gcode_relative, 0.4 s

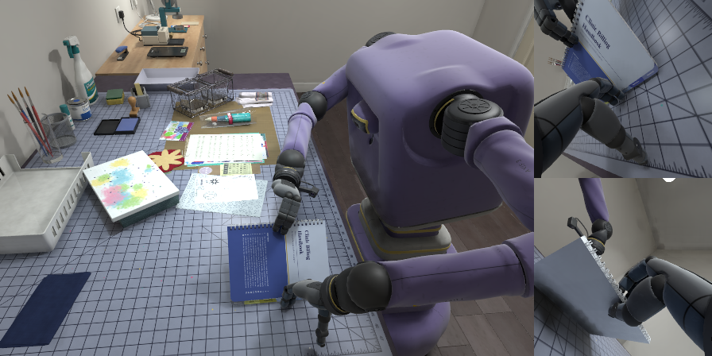R 515 346 120, 39 72 -58, -5 64 76, 1, tips 17 17 105, 26 33 102, 7 33 102. L 484 500 23, 26 21 -94, -47 88 7, 83, tips 17 11 104, 26 -92 107, 7 -92 107. Camera 600 853 646, -8 -79 -61, -100 9 2

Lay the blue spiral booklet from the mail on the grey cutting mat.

T1 G91 G1 X-1.0 Y-1.5 Z0.0 A0.0 B0.0 C0.0 S0.0
T2 G91 G1 X0.5 Y-1.1 Z0.0
T2 M100 (index) 0.0 0.6 -1.0
